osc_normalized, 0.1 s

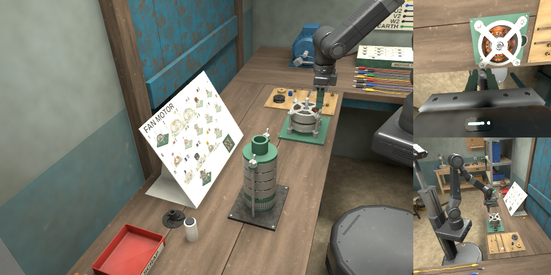R 342 204 158, 0 0 -100, 38 -92 0, 19. Base. Camera -145 1156 726, 63 -54 -56, -69 -72 -9

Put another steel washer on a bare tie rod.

[-0.003, -0.004, -0.045, 0.000, 0.000, 0.000, 0.72, 0.000, 0.000, 0.000]
